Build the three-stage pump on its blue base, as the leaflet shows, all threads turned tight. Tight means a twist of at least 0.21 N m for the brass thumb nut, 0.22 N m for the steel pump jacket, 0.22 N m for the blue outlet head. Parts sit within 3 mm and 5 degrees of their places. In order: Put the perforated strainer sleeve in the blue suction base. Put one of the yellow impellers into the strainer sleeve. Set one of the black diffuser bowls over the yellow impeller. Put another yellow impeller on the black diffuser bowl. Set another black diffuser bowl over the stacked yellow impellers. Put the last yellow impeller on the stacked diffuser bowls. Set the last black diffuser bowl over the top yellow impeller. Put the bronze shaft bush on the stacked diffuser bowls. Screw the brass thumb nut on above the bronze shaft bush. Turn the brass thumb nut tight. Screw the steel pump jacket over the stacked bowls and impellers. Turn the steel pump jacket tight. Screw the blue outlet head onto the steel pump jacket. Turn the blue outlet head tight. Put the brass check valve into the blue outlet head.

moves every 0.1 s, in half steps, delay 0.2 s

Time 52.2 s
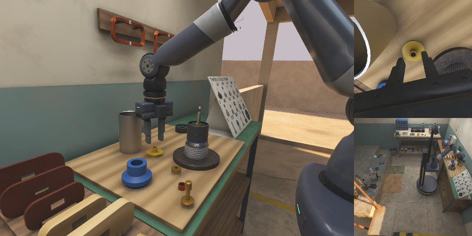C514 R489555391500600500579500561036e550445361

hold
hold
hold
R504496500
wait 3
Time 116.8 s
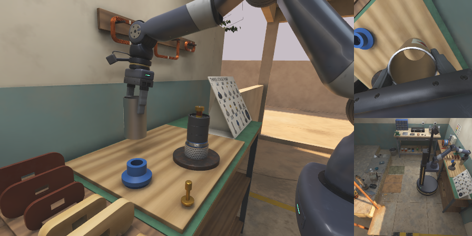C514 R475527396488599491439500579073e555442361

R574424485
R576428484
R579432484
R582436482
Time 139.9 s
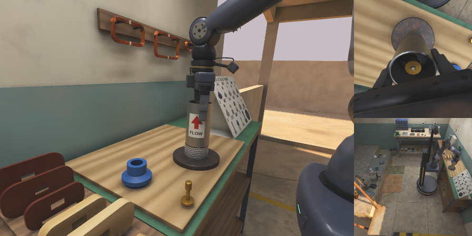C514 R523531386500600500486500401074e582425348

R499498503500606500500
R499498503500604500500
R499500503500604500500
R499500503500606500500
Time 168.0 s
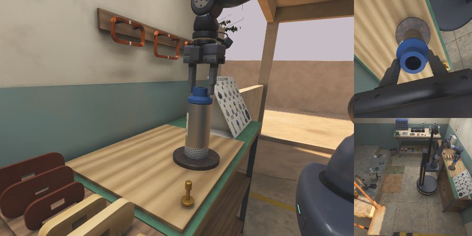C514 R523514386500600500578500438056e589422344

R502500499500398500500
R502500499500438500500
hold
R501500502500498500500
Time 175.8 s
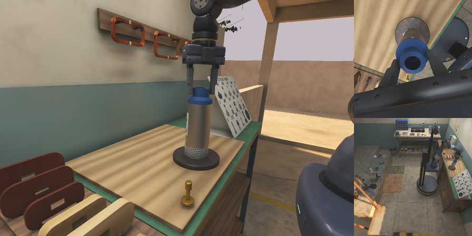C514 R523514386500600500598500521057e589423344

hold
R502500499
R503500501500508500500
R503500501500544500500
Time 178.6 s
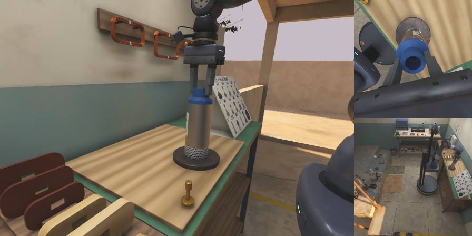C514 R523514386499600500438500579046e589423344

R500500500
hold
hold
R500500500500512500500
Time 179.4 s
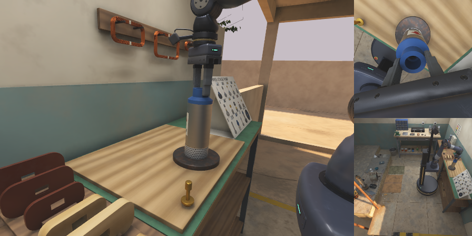C514 R523514386500600500468500595048e589423344

hold
R503500501500512500500
R503500501500522500500
R500500500500518500500
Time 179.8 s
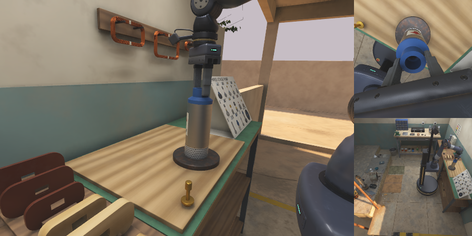C514 R523514386500600500471500596048e589423344

hold
hold
R500500500498522501500
R500500500500540500500
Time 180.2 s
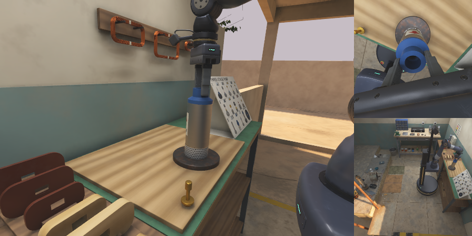C514 R523514386501600500481500598048e589423344

R501500502500532500500
R501500502500512500504
hold
hold
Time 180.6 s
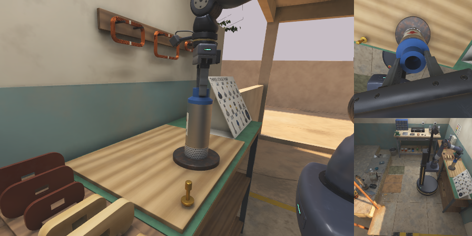C514 R523514386500600500500500600046e589423344

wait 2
R503500501500512500500
R503500501500522500500
R501500502500518500500
hold
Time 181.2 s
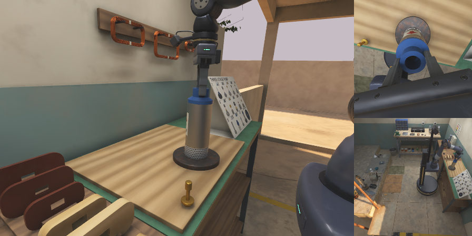C514 R523514386500600500505500600047e589423344

hold
R500500500500504500511
hold
hold
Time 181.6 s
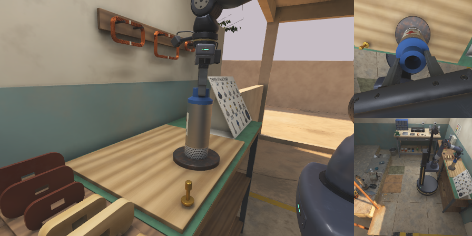C514 R523514386500600500510500600047e589423344

hold
hold
hold
R501498502
hold
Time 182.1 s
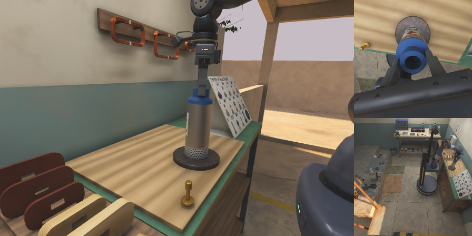C514 R523514386501600500511500599058e589423344

R502496499
R502478499
R500456493500498500500
R497450471500492500500
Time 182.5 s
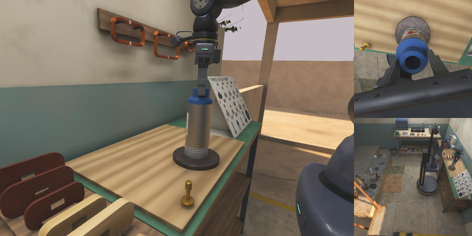C514 R523514386501600500511500599058e589423344

R492460447500488500500
R488486424500484500500
R485512407500478500473
R483532403498478501500
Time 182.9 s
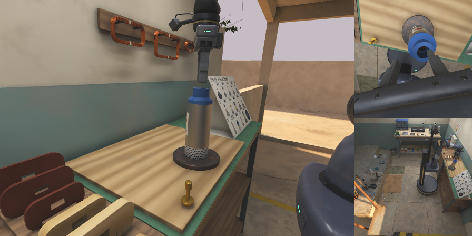C514 R521505375500600500503500600058e594421339

R483544408498480501500
R484554412498480501500
R486564416498480501500
R488572424500482500500
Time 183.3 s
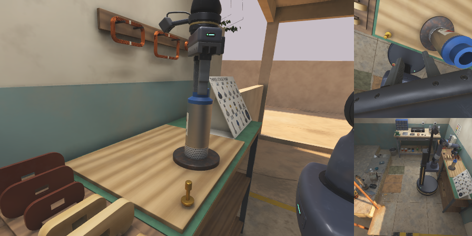C514 R517514355500600500487500599031e593421336

R488578431500484500500
R488584440498486501500
R491588449498488501500
R495586464498492501500
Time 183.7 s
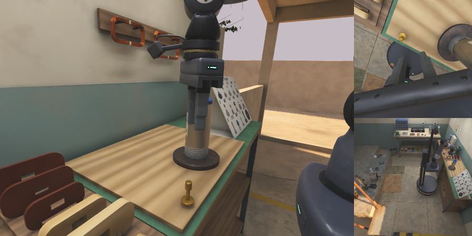C514 R514528341500600501475499597031e586422335

R497576479498496501500
R498556489
R501532497
R503514501
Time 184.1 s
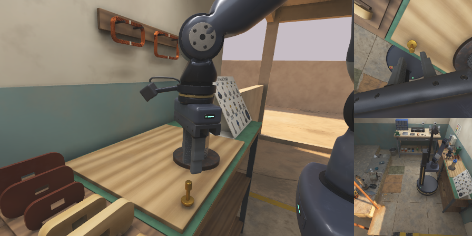C514 R513547334500600500470500596031e572427333

hold
hold
hold
R498510501
R496522500
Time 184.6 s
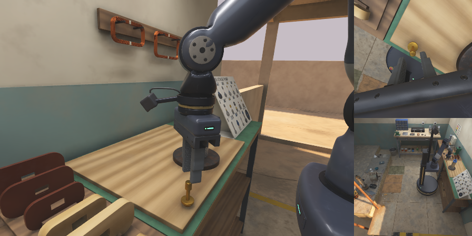C514 R513549334500600500471500596031e570428333

R496526500
R498522501500498500493
R500516500
R500508500
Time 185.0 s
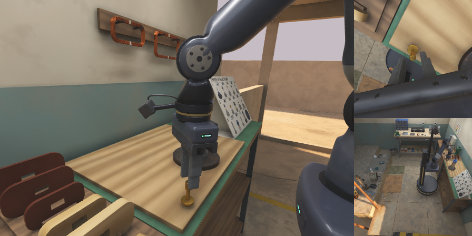C514 R512554333500600500470500596031e566430333

R503502501
hold
hold
R501500502500500500484
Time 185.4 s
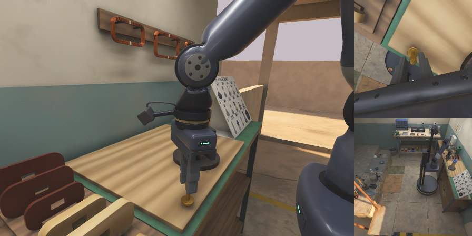C514 R512555333500600500470500595024e565430333

hold
hold
hold
R502494499500500500493
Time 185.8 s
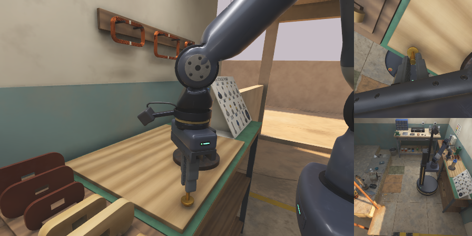C514 R512556334500600500470500595013e565430333

R503474501500500500494
R502448503
R503420510
R505402516
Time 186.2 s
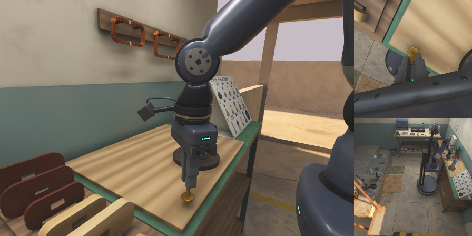C514 R512550334500600500470500595013e569428333

R509396527
R509396536
R513402546
R513408555
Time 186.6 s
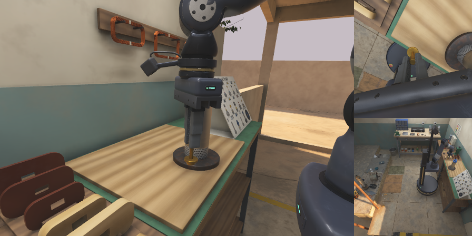C514 R513528339500600500470500595013e584423334

R514416564
R513420571
R516428579
R519436584
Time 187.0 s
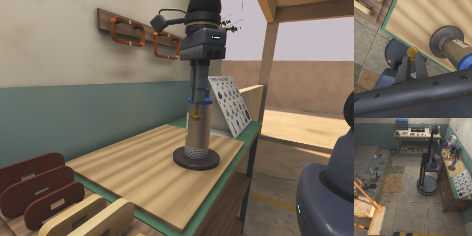C514 R516509352500600500470500595013e594421336

R519444588
R519454593
R519470593
R519484588
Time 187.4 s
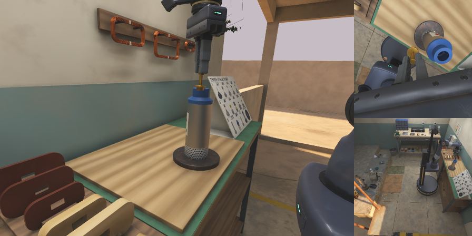C514 R519498369500600500470500595013e596421337

R514502564
R508514537
R502514515
hold
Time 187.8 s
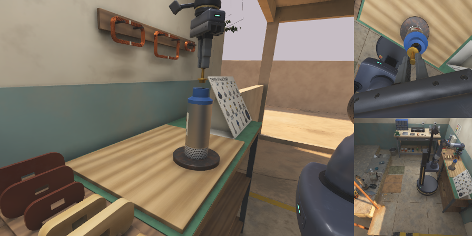C514 R523497385500600500470500595013e593422341

R502500499
hold
R502500499500500500504
R500506500
R499514503
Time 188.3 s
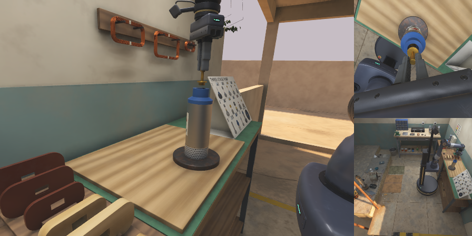C514 R523497386500600500470500595013e593422341

R501520502
R501522502
R500524500
R500524500
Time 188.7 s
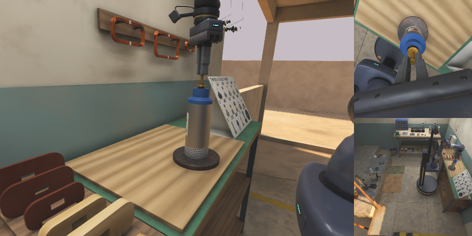C514 R523501386501600500470500595013e592422342

R502524499
R503524501
R503520501
R500512500
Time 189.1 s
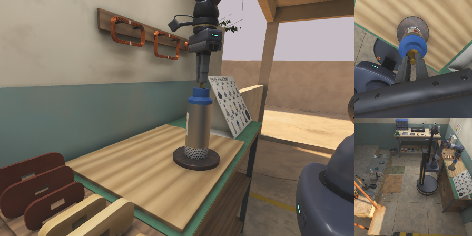C514 R523506386501600500470500595013e591422343

R500506500
hold
hold
hold
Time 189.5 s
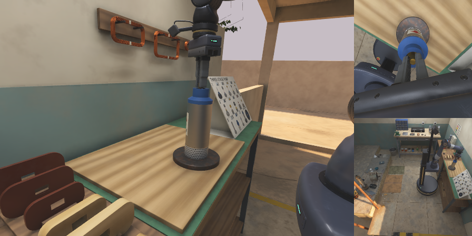C514 R523509386501600500470500595013e590422343

R503500501500500500511
hold
hold
hold
R502486499498500501536
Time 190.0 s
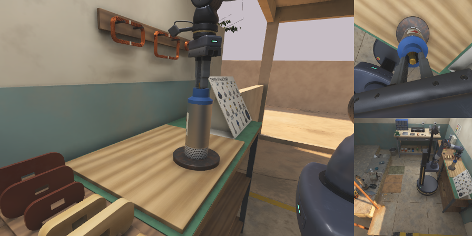C514 R523509386501600500470500595024e590422343

R503462498
R514444492
R529436483
R545440474
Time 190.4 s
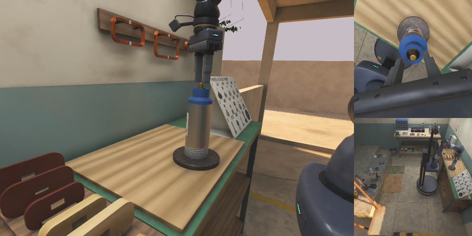C514 R524502385500600500470500595050e593422342

R554448469
R553462467
R544476472
R529488483
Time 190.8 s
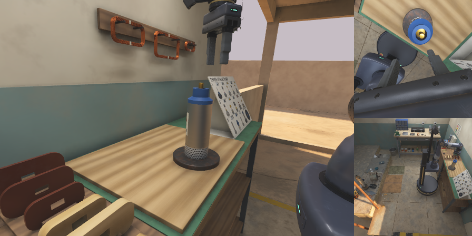C514 R534491379500600500470500595060e605420334

R513494495
hold
hold
R500500500
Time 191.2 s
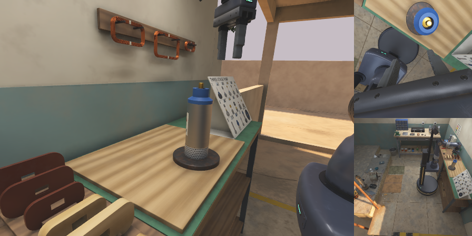C514 R538489377500600500470500595060e609420332

hold
hold
hold
hold
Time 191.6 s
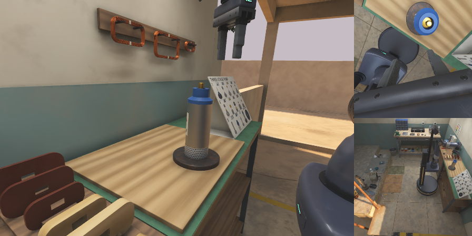C514 R538489377500600500470500595060e608420332

hold
hold
hold
hold
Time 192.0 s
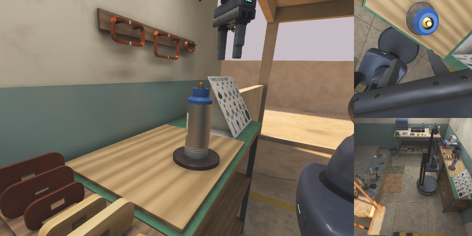C514 R537489377500600500470500595060e608420332

done
